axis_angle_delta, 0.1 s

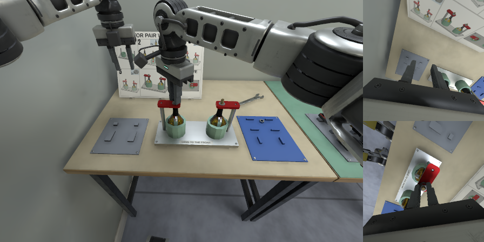R 487 86 161, 0 0 -100, 68 73 0, 16. L 586 284 212, 0 0 -100, 29 -96 0, 39. Base. Head 8 44. Camera 121 12 421, 71 10 -70, 14 -99 0

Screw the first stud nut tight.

right rotation: 0.00 0.00 -1.00 6.5; gripper: 0.0
left position: 0.0 0.0 0.0
base: 0.0 0.0 0.0
head: -0.2 -0.1
